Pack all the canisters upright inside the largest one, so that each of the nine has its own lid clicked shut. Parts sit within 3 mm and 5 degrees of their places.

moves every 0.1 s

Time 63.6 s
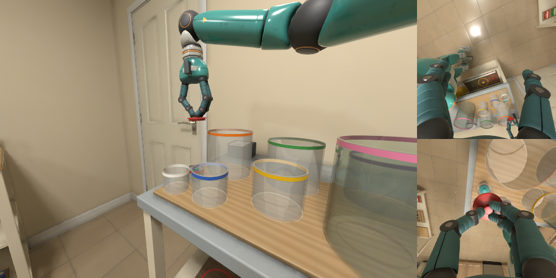C509 R494497359502600499595498468006t500489645i512513646m488510646e556458325 L410454245499600500449499586126t500575645i512426647m488426647e399428179 E465510

R498502501
hold
hold
hold
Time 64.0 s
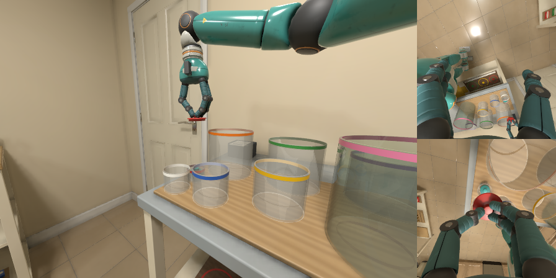C509 R494498359502600499595498468006t500489645i512513646m488510646e557458325 L410454245500600500449500586126t500575645i512426647m488426647e400428178 E465510

hold
hold
R499508500
R499517500
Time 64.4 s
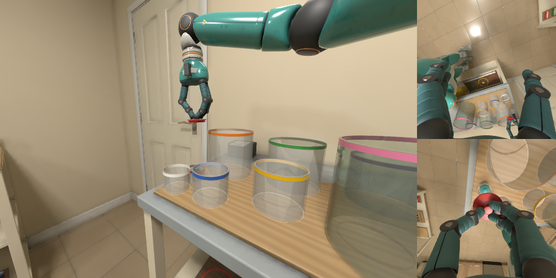C509 R494500359502600499595498468006t500489645i512513646m488510646e557459325 L410454245500600500449500586126t500575645i512426647m488426647e400428178 E465510

R499530499
R498540499
R497549499
R497553499
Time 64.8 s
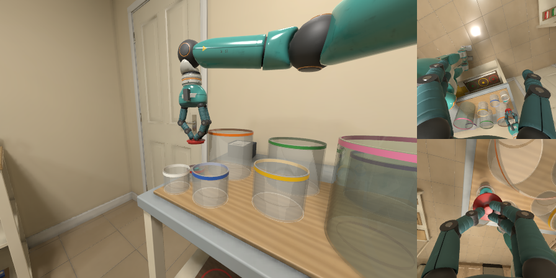C509 R493515359502600499595498468006t500489645i512513646m488510646e558467326 L410454245500600500449500586126t500575645i512426647m488426647e400428178 E465510

R498547499
R499537499
R499525499
R500517499
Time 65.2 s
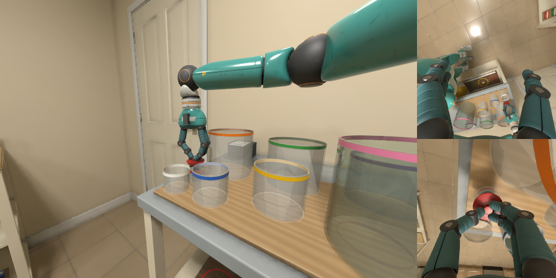C509 R492532358502600499595498468006t500489645i512513646m488510646e559474327 L410454245500600500449500586126t500575645i512426647m488426647e400428178 E465510

R500508500 L500500500
R500503500
hold
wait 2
R500501500
